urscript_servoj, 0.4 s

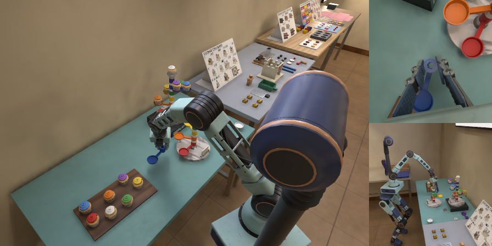R joints -37 41 -22 99 -8 28 59, 602 121 104, 33 -20 -92, -51 -86 1, 28. Torso joints 327. Base. Camera -187 472 996, 65 -40 -64, -49 -87 4
servoj([-0.6422, 0.7165, -0.3867, 1.7314, -0.1358, 0.4907, 1.0262])
rq_move(203)
set_torso([0.327])
set_base([0.000, 0.000, 0.0000])

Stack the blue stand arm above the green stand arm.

servoj([-0.2385, 0.4916, -0.0533, 1.7232, -0.0787, 0.6689, 0.3320])
rq_move(255)
